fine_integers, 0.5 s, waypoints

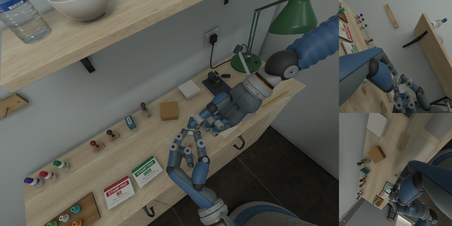R 646 99 981, 9 99 -11, 12 -12 -98, 6, tips 27 52 198, 29 95 200, 11 72 101, -19 69 90. L 624 133 973, 70 -69 17, -71 -71 0, 6, tips 26 -52 197, 29 -98 200, 12 -71 113, -19 -66 100. Camera 432 257 1485, 52 -20 -83, -54 -83 -14
64606,9861,98130,-16875,-333,-1714,598,2685,5162,19754,2921,9479,19983,1119,7222,10126,-1870,6904,8951,62429,13274,97311,15826,-6518,18852,579,2647,-5245,19701,2935,-9774,19971,1156,-7053,11292,-1860,-6610,10007

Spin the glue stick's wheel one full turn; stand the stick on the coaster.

64615,9864,98120,-16874,-334,-1712,0,2935,7277,19141,3218,7400,19292,1114,7222,10111,-1867,6909,8943,62431,13275,97314,15820,-6522,18854,0,2524,-6072,19600,3133,-8966,19800,1155,-7054,11232,-1856,-6607,9934
